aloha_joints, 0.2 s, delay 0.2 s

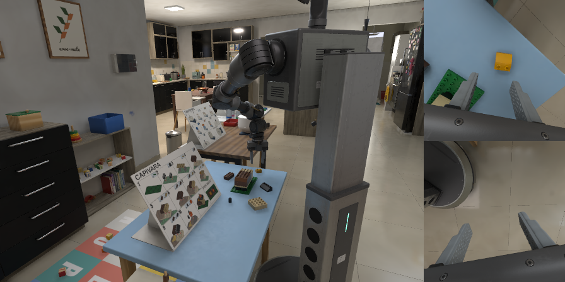R joints 65 66 -121 130 -50 -39 -89, 241 -380 142, 0 0 -100, 78 -63 0, 74. L joints 64 -3 -111 80 -66 -22 -32, 394 0 78, -1 0 -100, -42 -91 0, 51. Torso joints 889. Base. Camera -670 797 619, 86 -41 -30, -44 -90 -3
[1.115, -0.046, -1.942, 1.389, -1.149, -0.380, -0.565, 0.47, 1.142, 1.149, -2.104, 2.267, -0.870, -0.689, -1.555, 0.68, 0.889, 0.000, 0.000, 0.000]

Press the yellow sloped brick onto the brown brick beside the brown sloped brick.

[1.084, -0.111, -1.936, 1.237, -1.125, -0.358, -0.562, 0.47, 1.141, 1.149, -2.104, 2.267, -0.870, -0.690, -1.555, 0.68, 0.889, 0.000, 0.000, 0.000]
